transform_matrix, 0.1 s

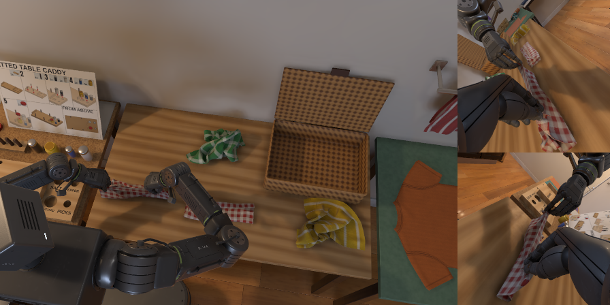R 404 -104 119, 3 0 -100, -1 100 0, 0, tips 12 34 105, 18 42 105, 4 41 106, -11 38 102, -23 40 92. L 384 86 125, 5 0 -100, -12 99 -1, 0, tips 12 -35 106, 19 -43 106, 2 -40 106, -10 -38 102, -23 -40 91. Base. Camera -51 -435 1420, 45 6 -89, 15 -99 1
right matrix: -0.999 -0.008 0.034 0.404 -0.008 1.000 0.005 -0.104 -0.034 0.004 -0.999 0.119; gripper: 0.000; thumb: 0.012 0.034 0.105; index: 0.018 0.042 0.105; middle: 0.004 0.041 0.106; ring: -0.011 0.038 0.102; little: -0.023 0.040 0.092
left matrix: -0.992 -0.120 0.047 0.384 -0.121 0.993 -0.003 0.086 -0.047 -0.009 -0.999 0.125; gripper: 0.000; thumb: 0.012 -0.035 0.106; index: 0.019 -0.043 0.106; middle: 0.002 -0.040 0.106; ring: -0.010 -0.038 0.102; little: -0.023 -0.040 0.091
base: 0.000 0.000 0.000

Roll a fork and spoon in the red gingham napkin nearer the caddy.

right matrix: -1.000 -0.009 -0.002 0.429 -0.009 1.000 -0.001 -0.104 0.002 -0.001 -1.000 0.119; thumb: 0.016 0.066 0.088; index: 0.015 0.024 0.096; middle: 0.004 0.031 0.100; ring: -0.011 0.039 0.102
left matrix: -0.994 -0.112 0.001 0.411 -0.112 0.994 0.000 0.086 -0.001 0.000 -1.000 0.126; thumb: 0.017 -0.070 0.088; index: 0.015 -0.024 0.097; middle: 0.005 -0.030 0.100; ring: -0.010 -0.039 0.102; little: -0.023 -0.040 0.092
